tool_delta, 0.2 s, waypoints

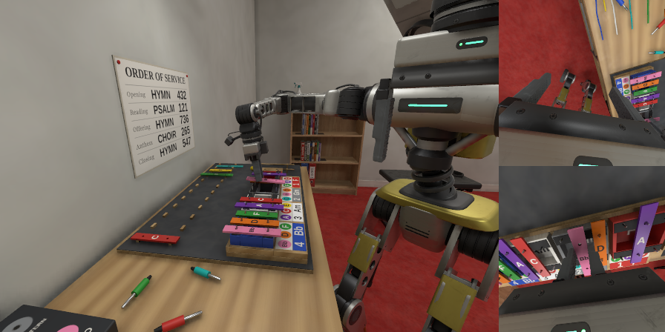R 27 251 709, 17 98 -3, 18 0 98, 23. L 205 66 228, 0 100 0, -74 0 67, 110. Base. Camera 351, -1 29 96, 100 3 0

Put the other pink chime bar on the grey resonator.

R501501500500500500477 L500500500 B500500500
